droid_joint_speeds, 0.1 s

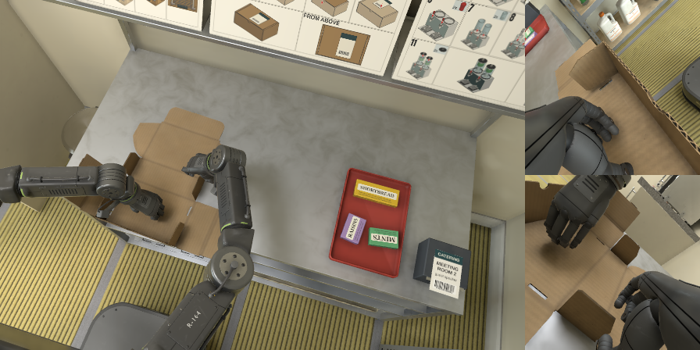R joints 69 23 -75 49 107 -67 -72, 615 -116 782, -1 1 -100, 7 100 1, 22, tips 13 15 90, 14 63 91, 5 37 63, -8 34 56, -17 33 50. L joints 71 22 -93 88 80 -62 -24, 475 7 754, -1 31 -95, -2 95 31, 35, tips 13 -15 104, 17 -63 105, 3 -63 105, -10 -64 102, -23 -65 92. Torso joints 650. Base. Camera 248 -393 1829, 38 9 -92, 28 -96 2

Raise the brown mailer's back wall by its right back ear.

[0.03, -0.06, -0.19, -0.16, 0.20, 0.06, -0.13, 0.73, 0.000, 0.000, 0.000, 0.000, 0.000, 0.000, 0.000, 0.000, 0.000, 0.000, 0.000, 0.000, 0.000, 0.000, 0.000, -0.11, -0.06, -0.04, -0.13, -0.07, 0.10, -0.06, 0.56, 0.000, 0.000, 0.000, 0.000, 0.000, 0.000, 0.000, 0.000, 0.000, 0.000, 0.000, 0.000, 0.000, 0.000, 0.000, 0.011, 0.000, 0.000, 0.00]
